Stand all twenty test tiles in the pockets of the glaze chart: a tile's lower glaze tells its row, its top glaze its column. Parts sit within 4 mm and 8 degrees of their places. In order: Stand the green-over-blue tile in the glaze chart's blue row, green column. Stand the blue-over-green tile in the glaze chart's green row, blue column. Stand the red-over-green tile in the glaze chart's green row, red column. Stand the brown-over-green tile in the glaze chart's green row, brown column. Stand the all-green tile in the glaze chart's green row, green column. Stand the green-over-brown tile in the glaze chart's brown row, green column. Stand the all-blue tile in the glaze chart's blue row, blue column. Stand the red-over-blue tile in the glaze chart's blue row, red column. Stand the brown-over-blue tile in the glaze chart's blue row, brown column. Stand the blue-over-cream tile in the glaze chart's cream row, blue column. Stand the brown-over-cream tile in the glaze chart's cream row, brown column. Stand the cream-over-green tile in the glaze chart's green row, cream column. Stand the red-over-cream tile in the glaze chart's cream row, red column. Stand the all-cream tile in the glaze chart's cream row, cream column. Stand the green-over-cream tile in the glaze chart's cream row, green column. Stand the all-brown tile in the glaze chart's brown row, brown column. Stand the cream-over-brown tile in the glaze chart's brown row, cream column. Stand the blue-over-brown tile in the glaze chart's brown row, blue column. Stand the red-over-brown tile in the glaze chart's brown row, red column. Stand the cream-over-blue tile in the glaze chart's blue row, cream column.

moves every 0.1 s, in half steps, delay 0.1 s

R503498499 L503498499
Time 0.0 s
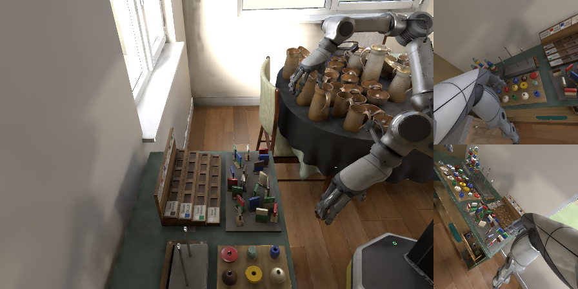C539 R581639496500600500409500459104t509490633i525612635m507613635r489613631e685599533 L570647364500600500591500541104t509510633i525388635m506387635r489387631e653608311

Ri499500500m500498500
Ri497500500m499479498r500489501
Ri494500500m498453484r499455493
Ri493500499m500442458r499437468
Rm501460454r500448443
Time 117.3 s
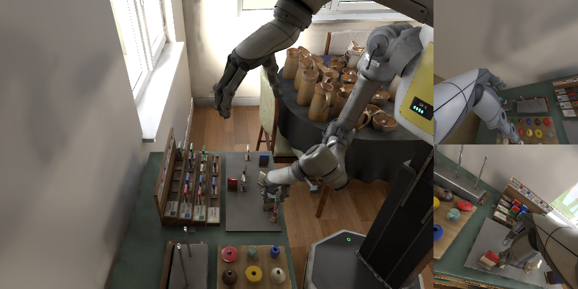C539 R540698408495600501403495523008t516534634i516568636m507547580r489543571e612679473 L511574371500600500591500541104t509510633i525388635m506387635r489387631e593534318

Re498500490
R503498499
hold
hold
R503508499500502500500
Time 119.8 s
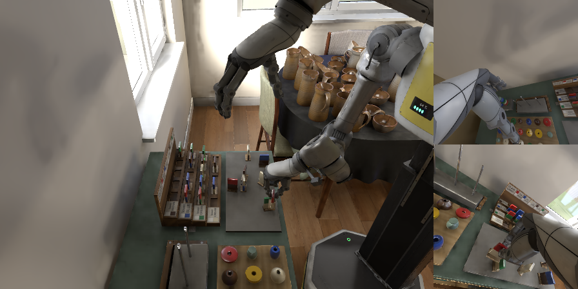C539 R536687408496600501403496524000t517540634i517559636m507548569r489545561e605678467 L511574371500600500591500541104t509510633i525388635m506387635r489387631e593534318

R398512537500492500500t501513496
R395516538500488500500t501513496e439476539
R395516538499486502500t501513496e437472543
R395518538499484502500t501513495
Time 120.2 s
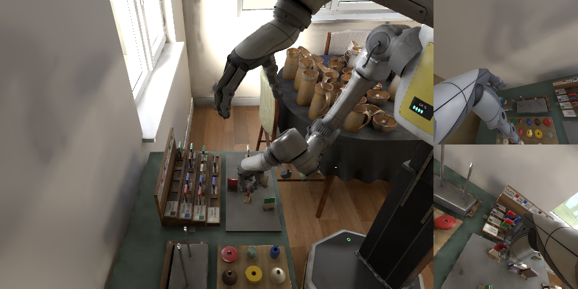C539 R515688416497600501402497519000t517540634i517559636m507549568r489547560e593675472 L511574371500600500591500541104t509510633i525388635m506387635r489387631e594534318

R398526537497484501500t501513495
R404534534497486501500t501513496
R428540525499490502500t501513496
R455540516499492502500t501513496
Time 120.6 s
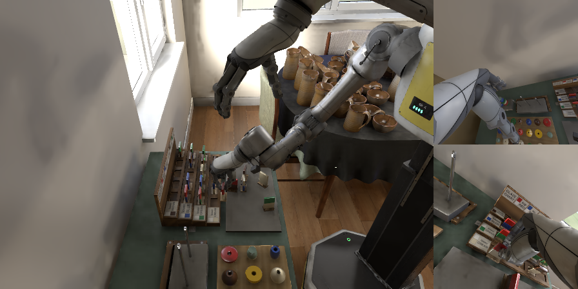C539 R494694423498600500400498508000t517540634i517559636m507549568r489547560e582669479 L511574371500600500591500541104t509510633i525388635m506387635r489387631e594534318

R480534508t501513496
R496522505t501513496
Rt501513496
R503502499t501513496
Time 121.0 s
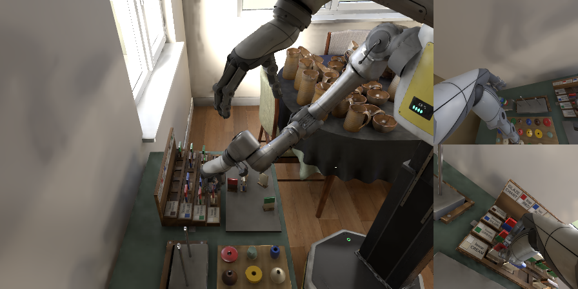C539 R487701425498600500400498505000t517540634i517559636m507549568r489547560e580668480 L511574371500600500591500541104t509510633i525388635m506387635r489387631e594534318

Rt501513496
Rt501513496
Rt501513495
R505500498501500503500t501513495
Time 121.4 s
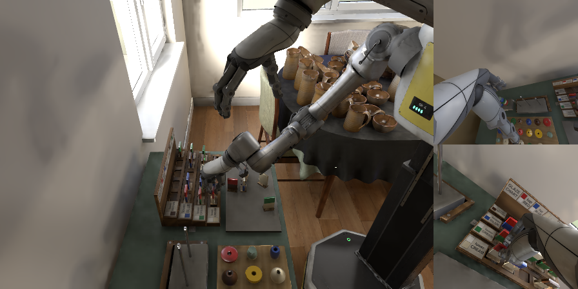C539 R487702425498600500400498505000t517540634i517559636m507549568r489547560e581668480 L511574371500600500591500541104t509510633i525388635m506387635r489387631e594534318

R505502498t501513496
R504506497t501513496
R503506499t501513496
R503506499t501513496
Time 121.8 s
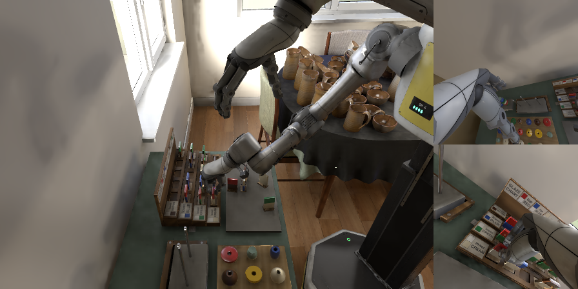C539 R487703425496600500400496505000t517540634i517559636m507549568r489547560e581668480 L511574371500600500591500541104t509510633i525388635m506387635r489387631e594534318

R503508499t501510497i502490496
R503508499t500503499i500497499
R503506499t500499500i500501500
R503502499
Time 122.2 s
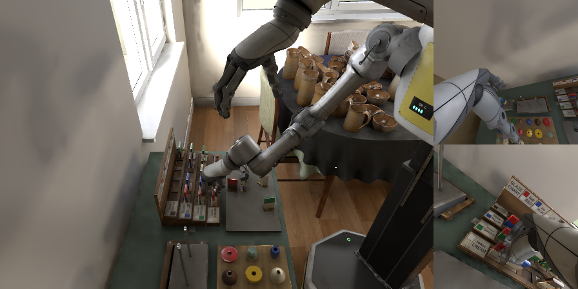C539 R487705425497600500400497505000t517539634i517559636m507549568r489547560e582669480 L511574371500600500591500541104t509510633i525388635m506387635r489387631e594534318

Rt500499500i500501500
hold
Rt500497500i500503500
Rt499495500i499507500m500499503r500499503
Rm500500505r500499506
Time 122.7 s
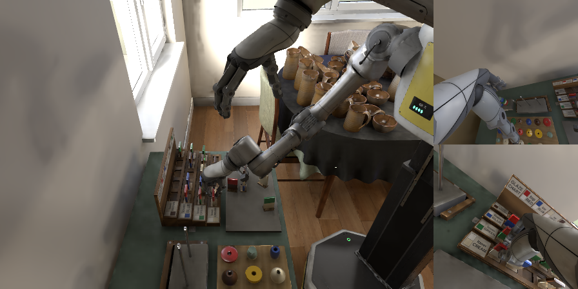C539 R487706425497600500400497505002t516537634i517561636m507549568r489547560e582669480 L511574371500600500591500541104t509510633i525388635m506387635r489387631e594534318

Rt500498500i499504500m500499508r500499506
R503496499m500499506r500499506
R503494499t500501500m499501504r500498505
R503488499m500500502
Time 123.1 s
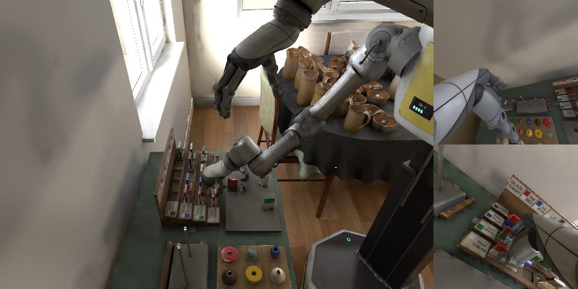C539 R487706425497600500400497505008t516533634i516568636m507547575r489545567e582669480 L511574371500600500591500541104t509510633i525388635m506387635r489387631e594534318

R503480499499498502500m500500502r500499502
R504466500499494502500m500500502
R513446504500488500500m500500502e486488524
R528434511500480500500m500500502
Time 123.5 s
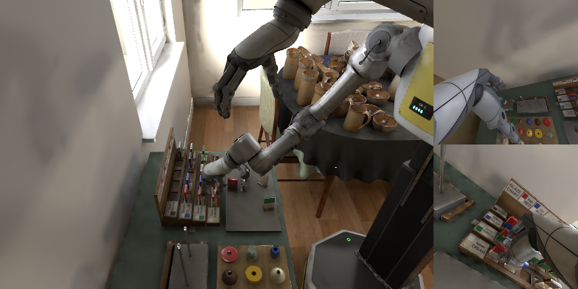C539 R487702425496600500400496503007t516534634i516568636m507547578r489543571e582668481 L511574371500600500591500541104t509510633i525388635m506387635r489387631e594534318

R553444523500468500500
R575464534500460500500
R589488541500458500500
R596504544500460500500
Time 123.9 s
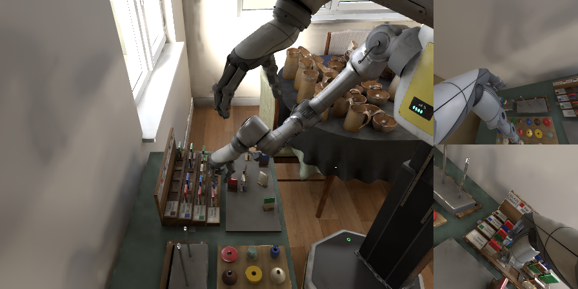C539 R497691430495600499402495482007t516534634i516568636m507547580r489543571e585666495 L511574371500600500591500541104t509510633i525388635m506387635r489387631e594534318

R597514542501460498500
R597520542501460498500e563466599
R597522542500460500500
R595520541498462499500
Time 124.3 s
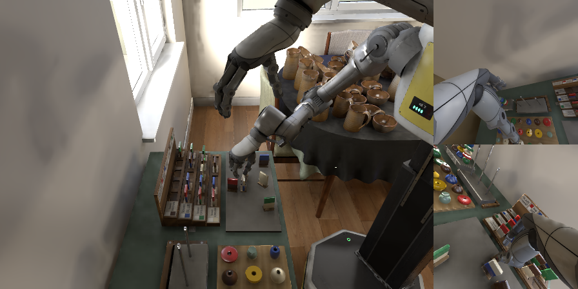C539 R516693439495600499411495455007t516534634i516568636m507547580r489543571e599662515 L511574371500600500591500541104t509510633i525388635m506387635r489387631e594535318

R585516536499466497500
R569514531499472497500
R550510522498480499500
R530506512500488500500
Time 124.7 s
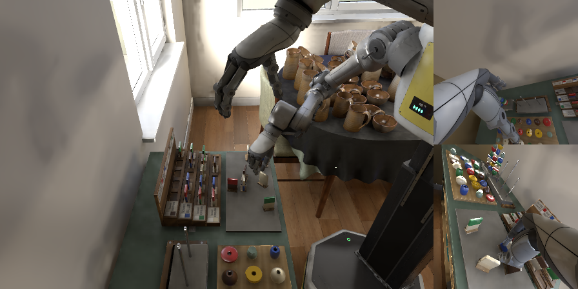C539 R533697446496600497425495434007t516534634i516568636m507547580r489543571e611652531 L511574371500600500591500541104t509510633i525388635m506387635r489387631e594535318

R515502505
R506500501501498498500
hold
hold
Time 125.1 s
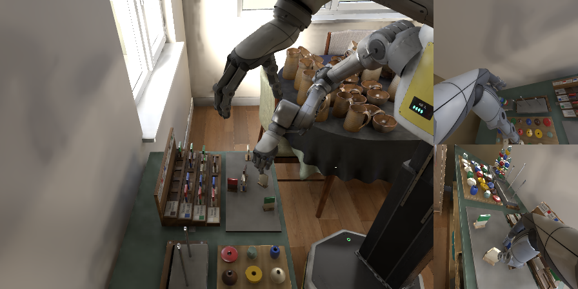C539 R537698448496600497428495430007t516534634i516568636m507547580r489543571e613649535 L511574371500600500591500541104t509510633i525388635m506387635r489387631e594535318

hold
R500506500
R500518500500502500500t500502500i500497500
R501526498t501505500i501494500
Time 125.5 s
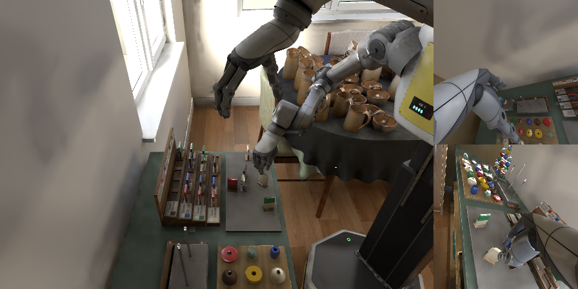C539 R537699448496600497428495430007t516534634i516568636m507547580r489543571e613649535 L511574371500600500591500541104t509510633i525388635m506387635r489387631e594535318

R503526499i501494500
R503522499t501505500i501494500
R503516499t501504500i501494500
R503510499t500499500
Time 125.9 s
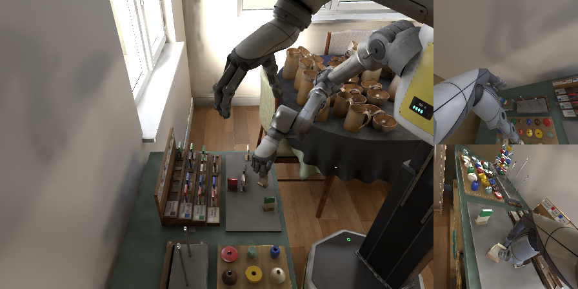C539 R537705448497600497428495431000t517539635i517561636m507547580r489543571e615652533 L511574371500600500591500541104t509510633i525388635m506387635r489387631e594535318

R503506499t501505498i501494497
R503504499t501511496i501490495m500500497r500500497
Rt502516494i502487494
Rt501514495m500500496r500500497
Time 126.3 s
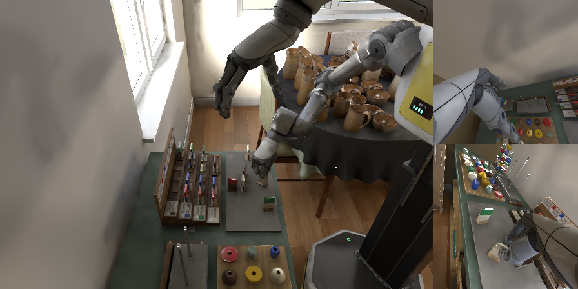C539 R537706448497600497428495431000t517540634i517559635m507547578r489544569e615652532 L511574371500600500591500541104t509510633i525388635m506387635r489387631e594535318

Rt501513496m500500497r500500497
R503496499t501513496m500500497r500500497
R503486499500502500500t501513496m500500497r500500497
R503470499500504500500t501513496m500500497r500501497
R500444500500508500500t501513496m500500497r500501497
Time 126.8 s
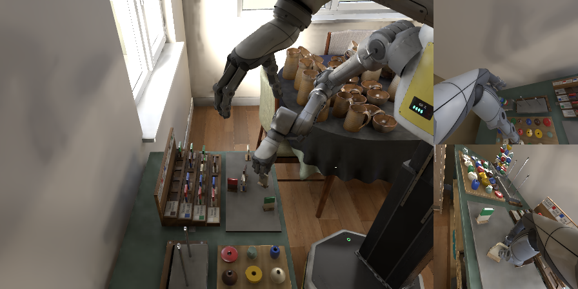C539 R537705448497600497428495431000t517540634i518559635m507548574r490544565e615652532 L511574371500600500591500541104t509510633i525388635m506387635r489387631e594535318

R493424501500512500500t501513496m500500497r500501497
R471418504500522500500t501513495m500500497
R446426507500530500500t501513495m500500497r500501498
R421452511501536498500t501513495m500501498
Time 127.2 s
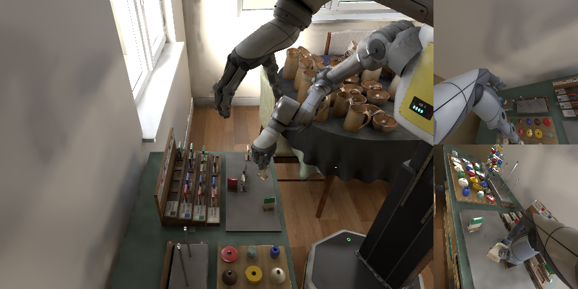C539 R534692449496600497421495439000t517540634i518560635m507548570r489545561e612651533 L511574371500600500591500541104t509510633i525388635m506387635r489387631e594535318

R405476512501540498500t501513496r499502499
R398494513500542500500t501513496
R398504513502540501500t501513496
R400514514502540501500t501513496
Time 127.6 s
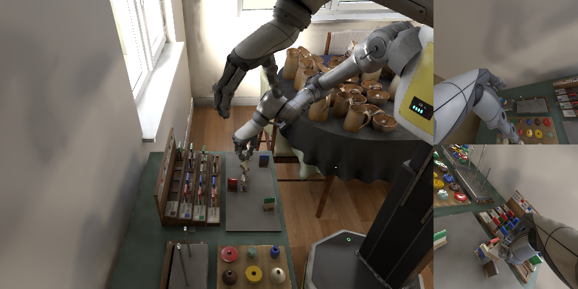C539 R515686452497600498407496463000t517540634i518560635m507549568r489547560e600655524 L510574371500600500591500541104t509510633i525388635m506387635r489387631e594535318

R405522514502540501500t501513496
R414538512501538503500t501513496
R430552511501534503500t501513495
R457554506502524501500t501513495
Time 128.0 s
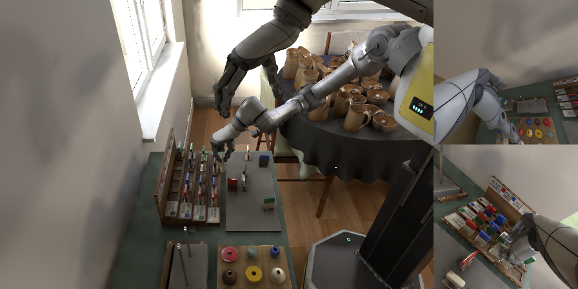C539 R494691455497600498401497490000t517540634i518560635m507549568r488547560e589660511 L511574371500600500591500541104t509510633i525388635m506387635r489387631e594535318

R481546502502516501500t501513495
R496532500t501513496
R500518500501504503500t501513496
R503508499t501513496
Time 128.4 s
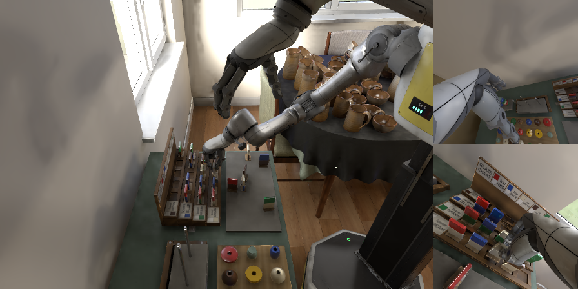C539 R488701456498600499400498504000t517540634i518560635m507549568r488547560e588664503 L511574371500600500591500541104t509510633i525388635m506387635r489387631e594534318

Rt501513496
R503498499502500501500t501513496
Rt501513495
Rt501513495
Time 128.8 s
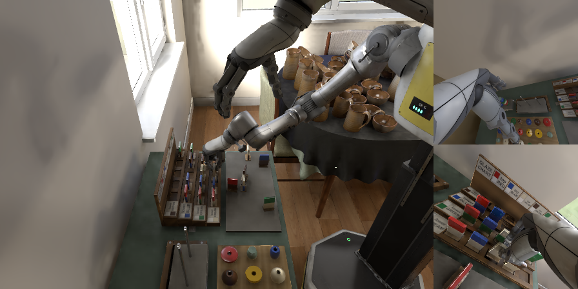C539 R488702456497600500400497504000t517540634i518560635m507549568r488547560e588664503 L511574371500600500591500541104t509510633i525388635m506387635r489387631e594534318

R503498499t501513495
R504500500t501513496
R505504498501498503500t500513496
R505506498t500513496
